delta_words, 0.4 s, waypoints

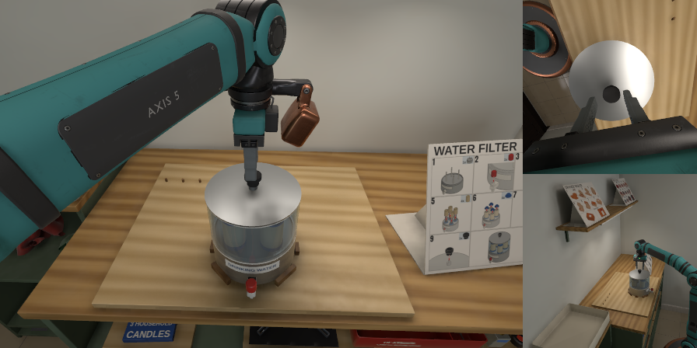R -17 298 417, 0 100 -1, 3 1 100, 47. Camera 573, 0 61 79, 100 -1 0

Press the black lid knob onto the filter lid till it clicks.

R left 19 up 86 near 38 tipaway 0
